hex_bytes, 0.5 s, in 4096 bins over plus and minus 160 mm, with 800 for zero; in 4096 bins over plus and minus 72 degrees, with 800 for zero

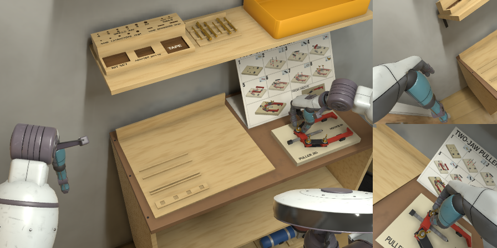R 394 1130 1073, 0 100 -2, -55 1 84, 8, tips 18 37 154, 24 78 155, 9 54 92. L -358 878 694, 0 100 0, 40 0 -92, 119, tips 22 14 152, 30 -130 154, 6 -130 154. Base. Camera 1195, -1 72 69, 100 2 0

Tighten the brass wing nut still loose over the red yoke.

8067FE7F98057F9C5FFFF82C8277FE800800800800800800800800800800800800000800800800800800800800800800800800800
